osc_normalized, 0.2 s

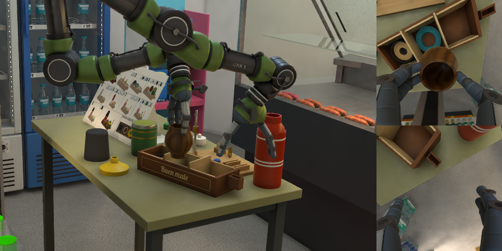R 629 -58 161, 0 0 -100, 100 0 0, 126, tips 0 -75 146, 12 74 147, -12 74 147. L 458 101 184, 0 -1 -100, 22 -97 1, 55, tips 0 36 145, 12 -36 146, -12 -36 146. Base. Camera 250 -1534 666, 14 95 -28, 99 -13 5

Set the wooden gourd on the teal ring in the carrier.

[0.002, 0.000, -0.001, 0.000, 0.000, 0.000, -1.00, 0.000, 0.000, 0.000, 0.000, 0.000, 0.000, 0.000, 0.000, 0.000, 0.119, 0.162, -0.032, 0.000, 0.000, 0.000, 0.37, 0.000, 0.000, 0.000, 0.000, 0.000, 0.000, 0.000, 0.000, 0.000, 0.000, 0.000, 0.000]
